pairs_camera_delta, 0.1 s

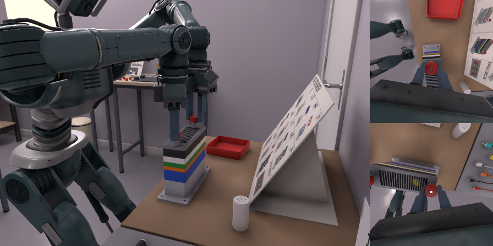R -24 23 671, 0 96 30, 6 29 -95, 29. L 29 -19 801, 1 95 30, 79 18 -59, 29. Base. Camera 393, -1 -95 -30

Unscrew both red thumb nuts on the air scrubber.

R: position x=+3 y=-1 z=+1 rotation rx=+0.5 ry=+5.8 rz=+1.2 grip=-4 | L: position x=-1 y=+1 z=-1 rotation rx=+0.1 ry=+6.3 rz=+2.0 grip=-4 | base forward=+0 left=+0 turn_left=+0.0
